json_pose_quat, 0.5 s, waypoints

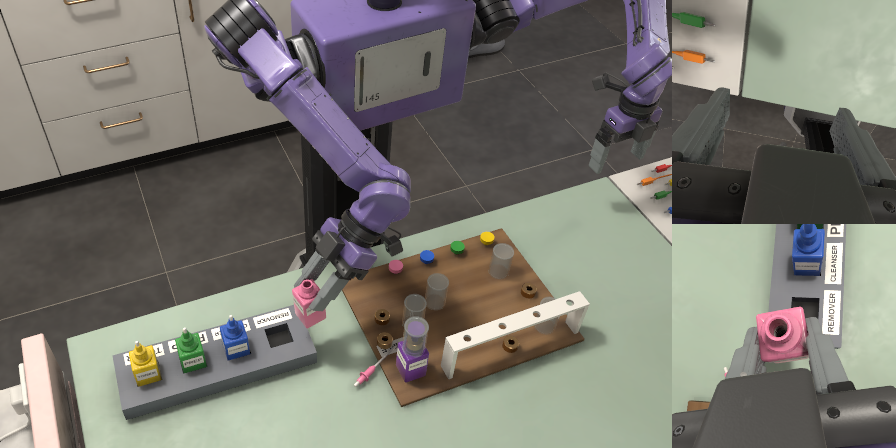R 513 -356 1004, 9 -65 -75, -99 -14 0, 39. L 432 339 981, 0 0 -100, 0 -100 0, 94. Base. Camera 1214 -629 1971, -62 28 -73, 41 91 0
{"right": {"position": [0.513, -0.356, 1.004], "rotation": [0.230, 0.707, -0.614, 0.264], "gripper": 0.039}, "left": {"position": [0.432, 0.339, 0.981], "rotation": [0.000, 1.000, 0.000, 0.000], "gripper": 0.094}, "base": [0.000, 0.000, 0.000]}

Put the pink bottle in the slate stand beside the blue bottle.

{"right": {"position": [0.495, -0.407, 0.964], "rotation": [0.277, 0.629, -0.681, 0.254], "gripper": 0.029}, "base": [0.000, 0.000, -0.001]}
